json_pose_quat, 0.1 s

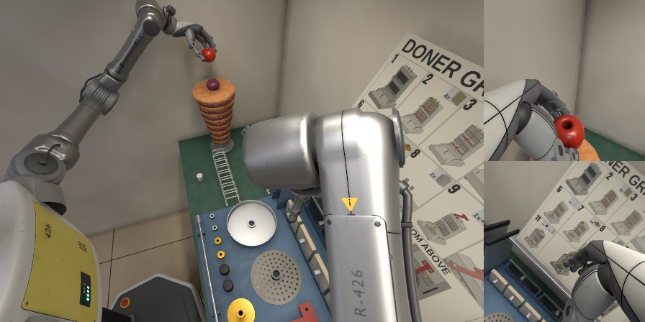R 620 -170 510, 0 0 -100, 100 0 0, 104, tips 9 -10 133, 25 112 135, 7 113 135, -11 113 131. L 687 548 505, 33 -47 -82, -83 -56 -1, 49, tips 13 -18 134, 25 -83 135, 7 -83 136, -12 -77 131. Base. Camera 400 -318 899, 28 60 -75, 88 -46 -4
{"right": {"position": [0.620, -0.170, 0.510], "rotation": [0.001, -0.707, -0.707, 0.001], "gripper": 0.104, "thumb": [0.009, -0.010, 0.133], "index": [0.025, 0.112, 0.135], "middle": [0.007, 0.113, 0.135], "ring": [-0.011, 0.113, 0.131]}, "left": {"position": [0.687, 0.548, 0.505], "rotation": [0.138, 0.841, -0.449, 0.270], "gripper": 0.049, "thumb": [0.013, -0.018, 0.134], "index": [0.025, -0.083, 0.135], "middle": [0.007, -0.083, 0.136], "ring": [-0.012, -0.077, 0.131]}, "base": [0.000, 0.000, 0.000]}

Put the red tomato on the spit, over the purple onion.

{"right": {"position": [0.620, -0.170, 0.511], "ring": [-0.011, 0.114, 0.131]}, "left": {"position": [0.687, 0.548, 0.492], "rotation": [0.138, 0.839, -0.451, 0.273], "gripper": 0.035, "thumb": [0.012, -0.026, 0.133], "index": [0.025, -0.079, 0.135], "middle": [0.007, -0.079, 0.135]}}
